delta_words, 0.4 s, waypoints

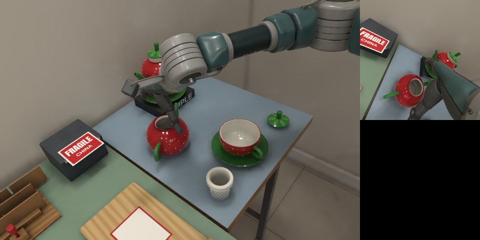R -86 443 520, 0 100 1, -53 0 85, 96, tips 15 -36 107, 21 130 108, 4 130 109, -13 130 106, -30 124 85. Base. Camera 556, -6 66 75, 100 9 0

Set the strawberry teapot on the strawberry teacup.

R right 1 down 49 away 1 tipaway 0t500507506i500491506m500492507r500492506l502495506 B500500500
